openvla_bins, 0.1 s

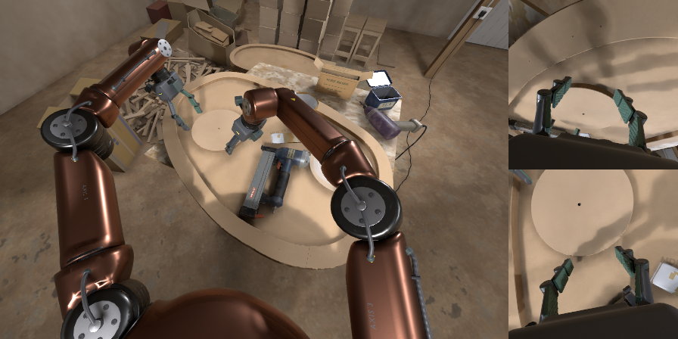R -57 -102 762, -26 26 93, 71 -60 37, 96. L -264 -217 832, 35 59 72, 35 -80 49, 97. Camera 644, 0 -52 -85

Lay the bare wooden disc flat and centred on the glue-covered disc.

128 129 130 128 128 128 178 128 129 130 128 128 128 179
